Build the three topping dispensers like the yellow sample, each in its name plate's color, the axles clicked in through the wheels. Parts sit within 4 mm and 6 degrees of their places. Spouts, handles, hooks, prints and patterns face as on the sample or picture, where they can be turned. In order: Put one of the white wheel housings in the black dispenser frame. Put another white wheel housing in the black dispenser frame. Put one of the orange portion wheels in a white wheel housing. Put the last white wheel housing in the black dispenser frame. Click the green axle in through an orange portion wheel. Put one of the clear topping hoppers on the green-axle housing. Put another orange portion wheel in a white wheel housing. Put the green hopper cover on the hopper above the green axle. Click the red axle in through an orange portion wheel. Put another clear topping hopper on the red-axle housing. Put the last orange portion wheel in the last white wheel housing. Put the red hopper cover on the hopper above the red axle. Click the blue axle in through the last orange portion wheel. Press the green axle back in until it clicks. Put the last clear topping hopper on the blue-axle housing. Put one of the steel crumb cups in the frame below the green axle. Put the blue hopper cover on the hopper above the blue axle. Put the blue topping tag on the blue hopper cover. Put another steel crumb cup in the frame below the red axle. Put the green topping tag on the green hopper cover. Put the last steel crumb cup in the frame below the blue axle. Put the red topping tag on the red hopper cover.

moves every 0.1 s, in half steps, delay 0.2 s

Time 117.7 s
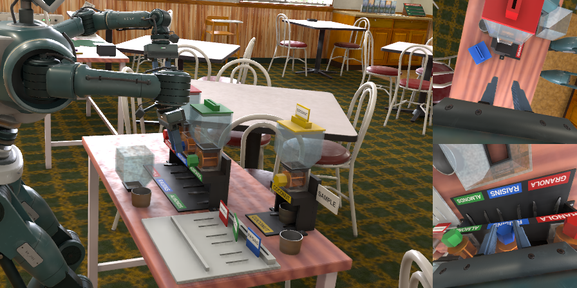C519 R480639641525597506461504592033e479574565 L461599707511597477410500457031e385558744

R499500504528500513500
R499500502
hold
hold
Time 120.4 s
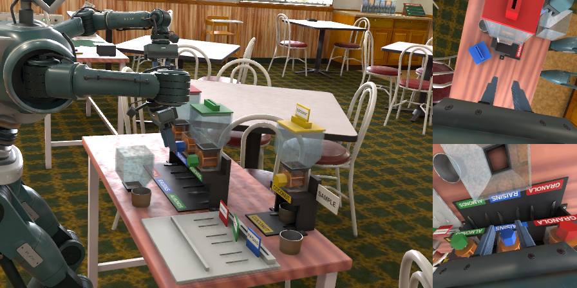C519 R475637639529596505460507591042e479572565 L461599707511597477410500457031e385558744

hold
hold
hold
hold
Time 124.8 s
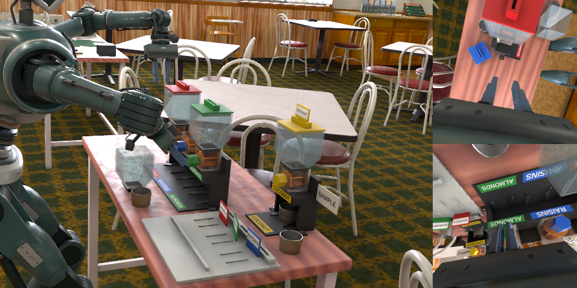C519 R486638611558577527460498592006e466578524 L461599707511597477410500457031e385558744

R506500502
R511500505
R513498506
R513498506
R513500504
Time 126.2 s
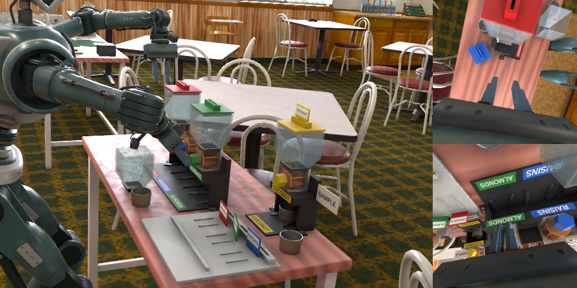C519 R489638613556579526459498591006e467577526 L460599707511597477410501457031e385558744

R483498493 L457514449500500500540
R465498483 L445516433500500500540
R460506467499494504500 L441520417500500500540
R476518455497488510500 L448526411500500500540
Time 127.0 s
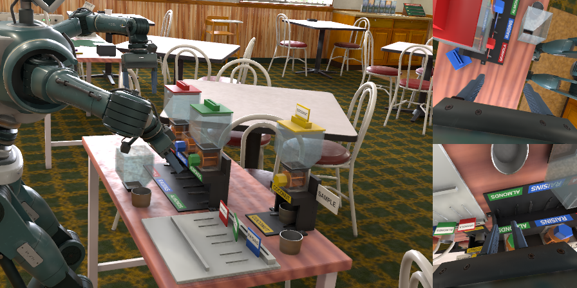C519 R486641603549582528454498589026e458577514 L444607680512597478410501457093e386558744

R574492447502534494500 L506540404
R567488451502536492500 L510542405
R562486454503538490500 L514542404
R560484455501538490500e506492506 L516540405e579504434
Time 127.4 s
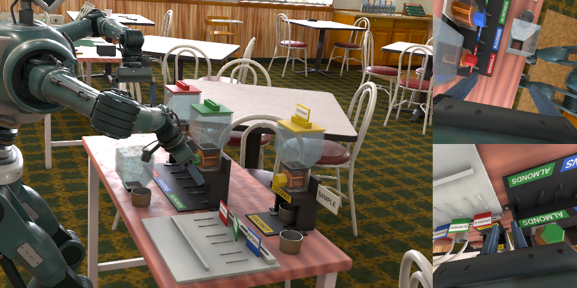C519 R502642592555582518471498596026e455576511 L445616660512597478410501457110e403559735

R555482458501536490500 L518540407
R555482458499536489500 L516538413
R553484457499536489500 L513532429
R552484459499536489500 L509522450
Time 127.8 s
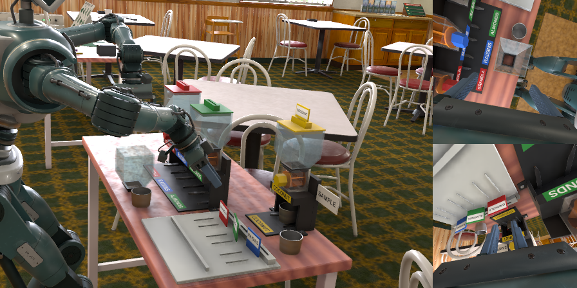C519 R516639581564577501501498600026e456575513 L448625638511597478410501457110e419561720

R551484457498538491500 L504512472
R551486457497536491500
R555492456495536488500
R561500456495536488500
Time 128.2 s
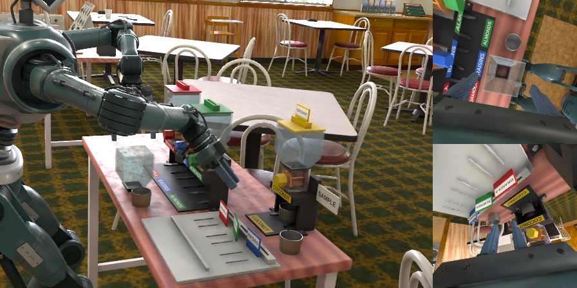C519 R526636573566573485524498597026e460576516 L450628631512597478410501457110e423562714

R572516455495534488500
R581532453493530488500e534512548
R580548457491524487500
R576554464491518487500
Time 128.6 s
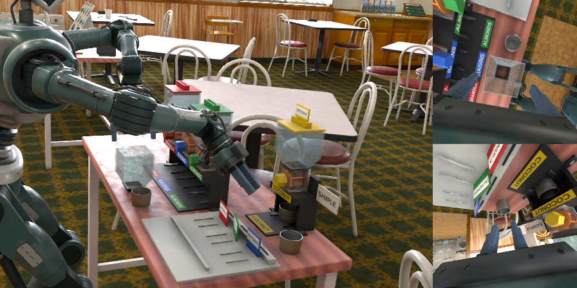C519 R540638564566567465547499588026e466578524 L450628631512597478410501457110e423563714

R561550472495512490500
R543536482496508493500
R524520490
hold
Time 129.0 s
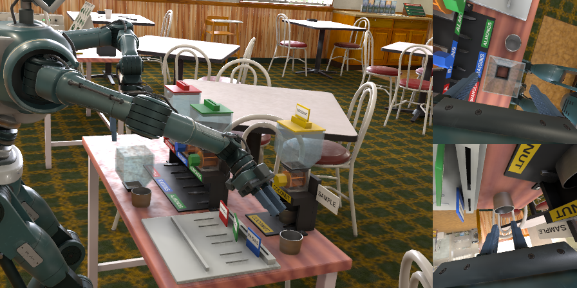C519 R555649556566559453559499581026e471584534 L450628631512597478410501457110e423562714

hold
hold
L502522499
L505546497498500499500
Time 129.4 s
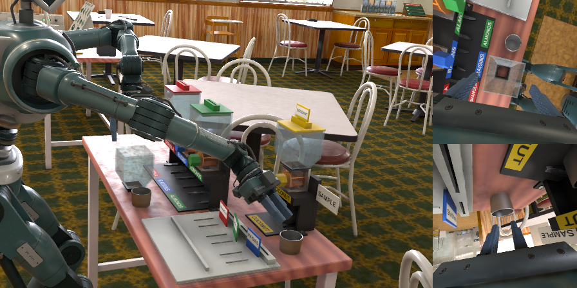C519 R556650556566559453559499581026e471584535 L450628631512597478410501457110e423562714

L506564494
L504568493
L502564492
L502554494e507524490
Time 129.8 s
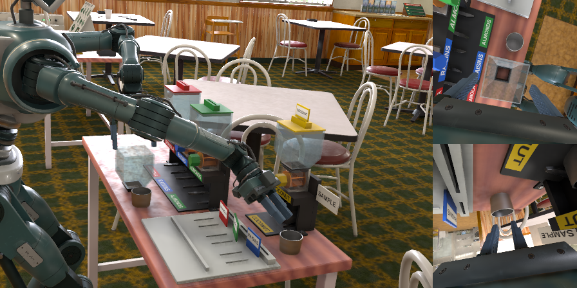C519 R556650556566559453559499581026e471584535 L451640630512597477410501457110e425569713

L501532496
hold
hold
hold
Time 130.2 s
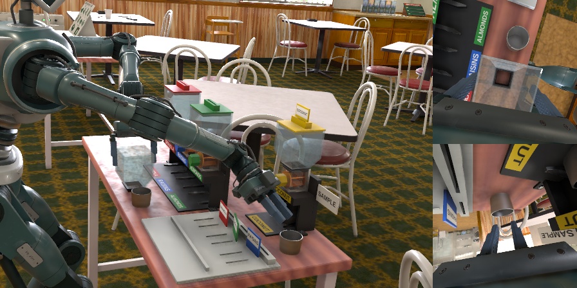C519 R556650556566559453559499581026e471584535 L451647629512597477410501457110e426573711

L502500501501500498475
hold
L500500500500500500500
hold
hold
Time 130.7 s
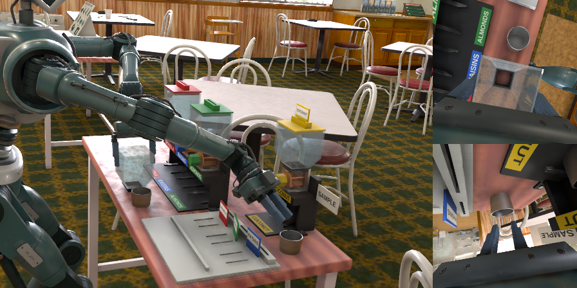C519 R556650556566559453559499581026e471584535 L451647629513596477410501457093e426573711

hold
L500488500
L500468500
L506444502
L515422505
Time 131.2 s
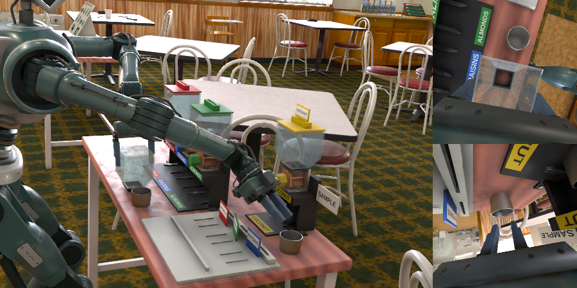C519 R556650556566559453559499581026e471584535 L451645629512596477410501457093e425571711

L526408510
L532402512
L538400514
L541402517500502500500
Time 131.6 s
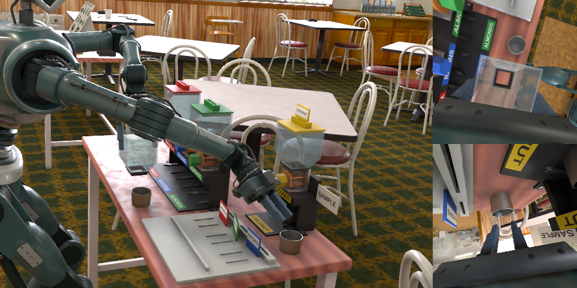C519 R556650556566559453559499581026e471584535 L455629630512597477410501457093e424563713

L549408519
L558414522500502500500
L569430527
L582450533502502501500
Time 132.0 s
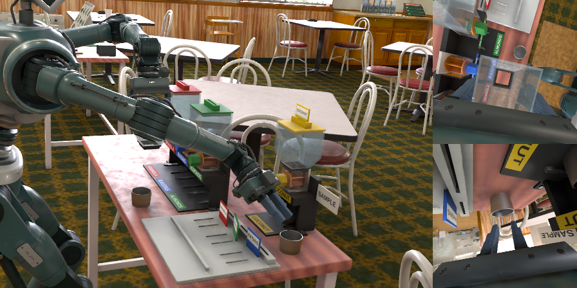C519 R556650556566559453559499581026e471584535 L464609634512597477409501458093e422555712

L591472536
R500500500 L598488536501502498500
L586500532501502498500
L563508525501502498500
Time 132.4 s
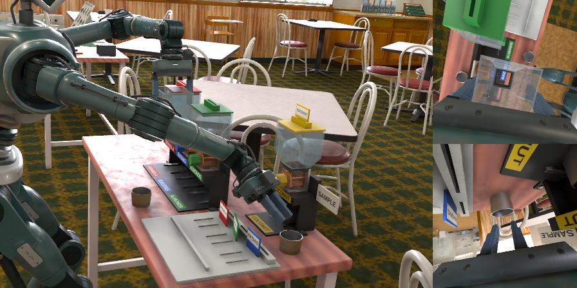C519 R556650556566559453559499581026e471584535 L484600641510597477409500460093e425555707

L537510515
hold
L504500501
hold
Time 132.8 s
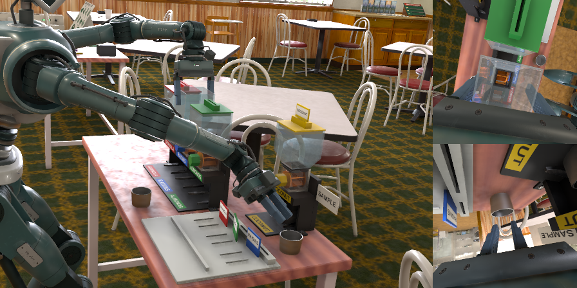C519 R556650556566559453559499581026e471584535 L493601645510597477408500460093e428557703

hold
R502506499500500500540 L500510500
R505510497500500500540 L500518500498502499500
R506514495500500500540 L502522501e498504506
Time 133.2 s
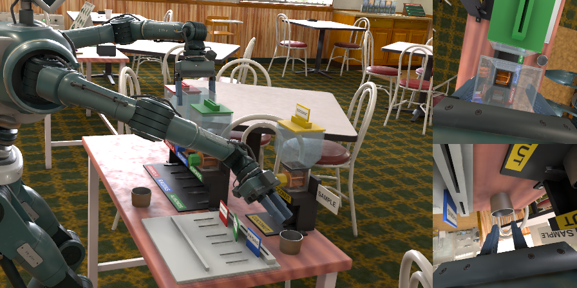C519 R557650555566559453559499581030e471584535 L493602645511597477408501461093e428558703

R506514495498500499540 L500518500e499502504
R506514495498500499535 L500516500
R506514495 L500516500
R508516494 L500510500
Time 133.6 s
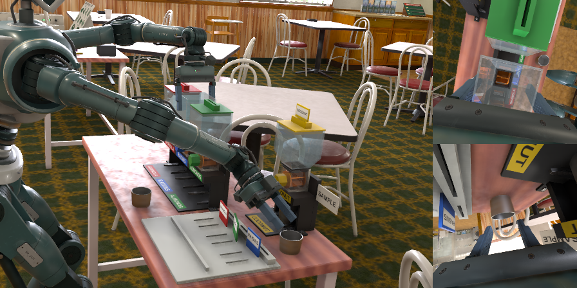C519 R558653555566558452559500581066e472586537 L493606645511597476408500461093e428559703

R508520494
R511524493
R513528491
R514532490
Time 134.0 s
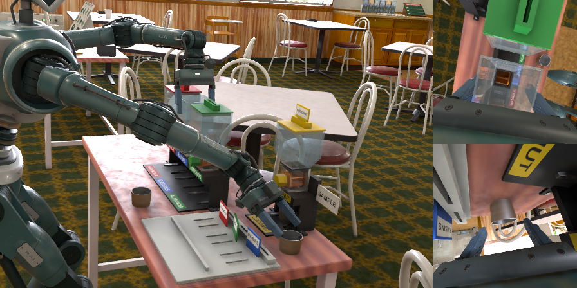C519 R560658553566558452559500581078e472588538 L493607645511597476408501461093e428560704

R512530489
R507520496
hold
hold
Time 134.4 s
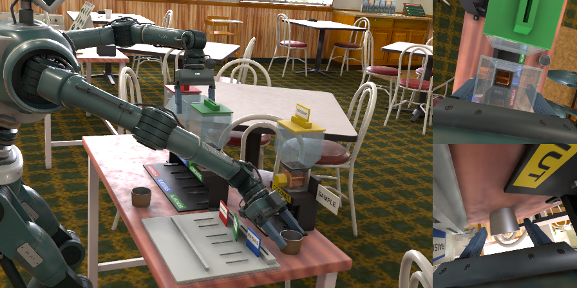C519 R562663551566558452559500581078e473592542 L493607645511597476408500461093e428560704

hold
R501500498500500500471 L500500500500500500513
hold
hold
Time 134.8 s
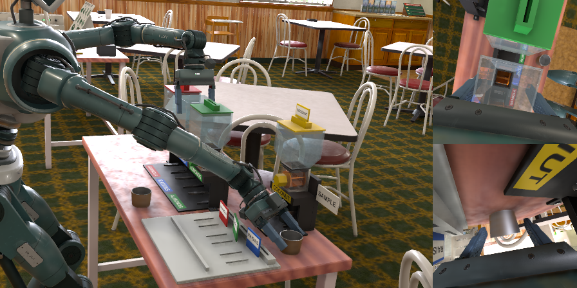C519 R562663551566558452559499581073e473592542 L493607645511597476408501461096e428560704

hold
hold
hold
R500496500500500500494 L500496500
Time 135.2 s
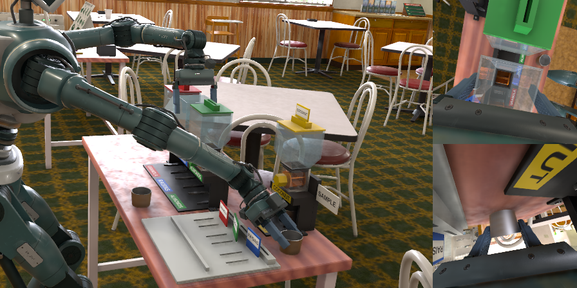C519 R562663551566558452559499581055e473592542 L493607645511597476408501461106e428560704

R498478501 L499478502
R494456505500498500500 L498454506
R474440517501492502500 L495430509
R448438532503484505500 L495418511
R430438544505478506500 L489414515500496500500
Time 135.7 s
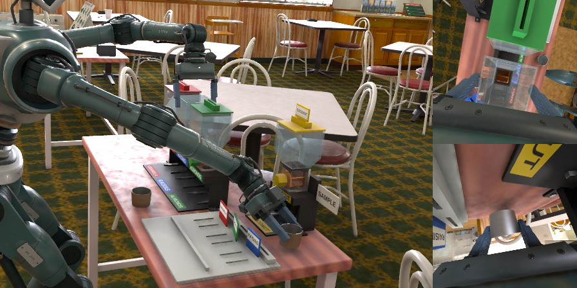C519 R560656553567559454557500582055e471587537 L493599646511597476408500461106e427556703

R420444549504474507500e469458436 L478424525500492500500
R417448552504474507500 L454454547500482500500
R413450551504474507500 L434482568500472500500
R409454546504474507500 L421498581500468500500
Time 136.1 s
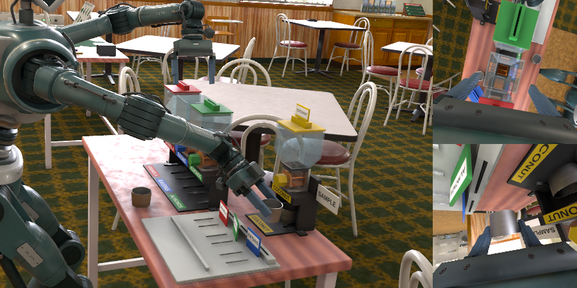C519 R541642564571564470539499592055e465579523 L486583654513596477412501453106e422548708

R404460536502474507500 L419502580499468502500
R397472521502478507500 L421508581501466502500
R393484507501482504500 L426518584501466502500
R394502493500486500500 L439536584499468502500e420514565
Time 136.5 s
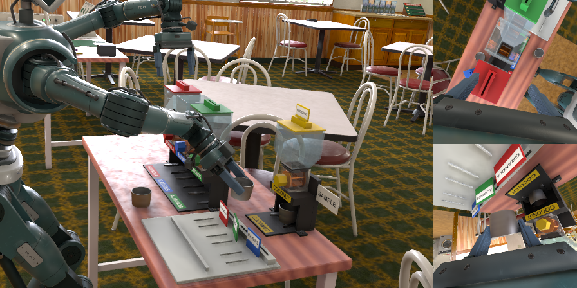C519 R521634571572567484523498597055e457576513 L469584671518597481426501433106e407548728

R395518489499486498500 L454552584499470502500
R405534511499482498500 L469568581502472501500
R418544542499474496500 L483580576502476501500
R438552573500466494500e530520524 L495590572499480502500
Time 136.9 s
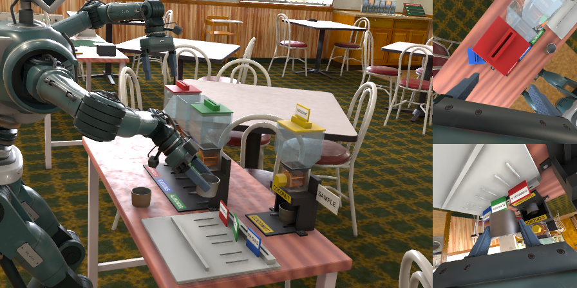C519 R500638572575566493511499599055e448577505 L461596688522596486442502419106e391553740

R458552590500464494500e553524547 L501592565499482502500
R471550602500462494500 L506592562500482500500
R479548604502462494500 L507586559500484500500
R481548605502464494500 L504572549500488500500
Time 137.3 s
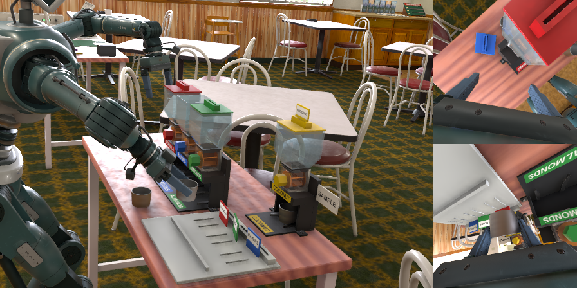C519 R491649591577562513484499599055e457583514 L462615702523597488453500412106e385562745

R482544599502466494500 L502552534500490500500
R484536581501470496500 L503526518
R488526559501478498500 L502508507
R493514531502488499500 L500500500
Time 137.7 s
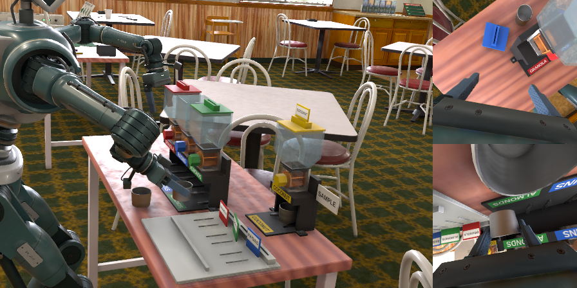C519 R488657608575559530464498593055e465591527 L462624708524597489459500409106e382567747

R497504511
R500498500500500500500
R502498499
hold
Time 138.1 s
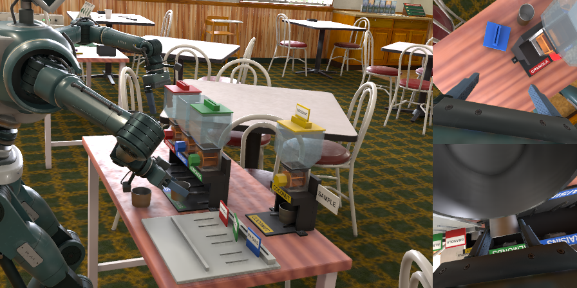C519 R487659612573559534459498591055e466592529 L462624708524597489458500409106e382567747

hold
hold
R519500508e508492509
R537500515e510492516
R550502521e511492518
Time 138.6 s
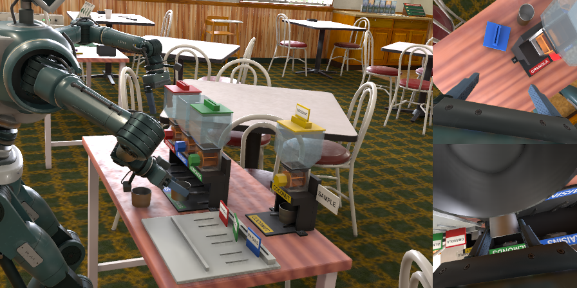C519 R487658612573559534460498591055e467592530 L462624708524597489458500409106e382567747

R554502523501500498500e513492521
R554502523
R546504520
R535508515
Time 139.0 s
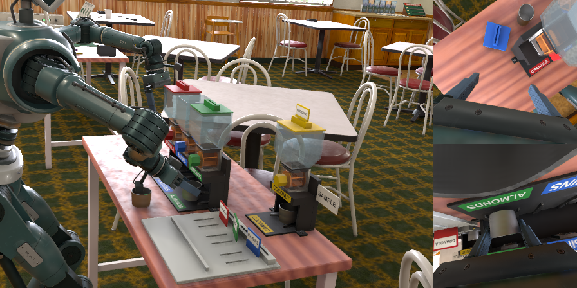C519 R499659617574558534460498591055e470590534 L462624708524597490458500409106e382567747

R522512511
R509508505
hold
hold
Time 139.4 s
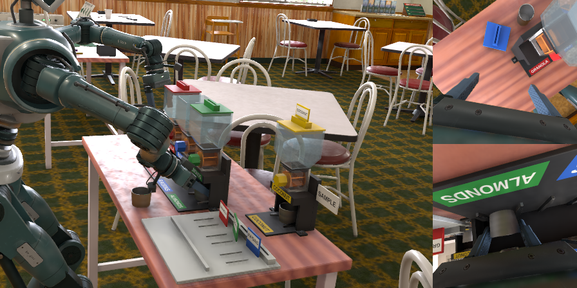C519 R505661619574558534460498591055e471591536 L462624708524597489458500409106e382567747

R500500500500500500514 L521510500500500500460
R498500499 L542522498500500500460
R481498492 L568538496502500501460
R460492481 L585546496502500499460e575514466
